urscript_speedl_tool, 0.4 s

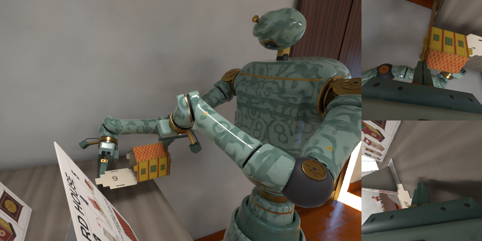R -242 393 618, 6 68 -73, -30 71 64, 0. L -32 253 652, -31 72 63, -88 3 -47, 1. Base. Camera 1205, 2 26 97, 100 -7 0

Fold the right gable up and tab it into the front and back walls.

speedl(in_tool([0.015, -0.089, -0.061, -0.03, 0.02, 0.04]), a=5) # right
rq_move(255) # right
speedl(in_tool([0.000, 0.000, 0.000, 0.00, 0.00, 0.00]), a=5) # left
rq_move(255) # left
set_base([0.000, 0.000, 0.000])
